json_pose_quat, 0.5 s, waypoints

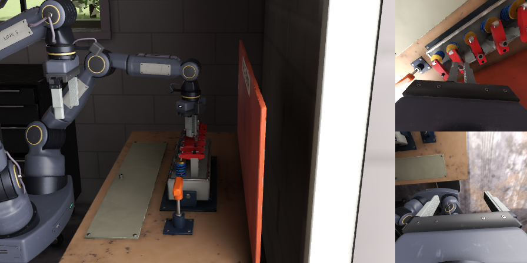R 309 -276 437, 0 0 -100, 0 -100 0, 110. L 589 185 219, 0 0 -100, 59 80 0, 14. Base. Camera 672 -1368 738, -4 95 -32, 100 4 -1
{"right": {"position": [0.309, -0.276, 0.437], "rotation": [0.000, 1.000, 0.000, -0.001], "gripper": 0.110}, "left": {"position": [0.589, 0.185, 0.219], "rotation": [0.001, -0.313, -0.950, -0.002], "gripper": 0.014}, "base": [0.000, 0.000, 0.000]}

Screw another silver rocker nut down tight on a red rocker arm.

{"left": {"position": [0.603, 0.173, 0.210], "rotation": [0.001, -0.159, -0.987, -0.002], "gripper": 0.000}}
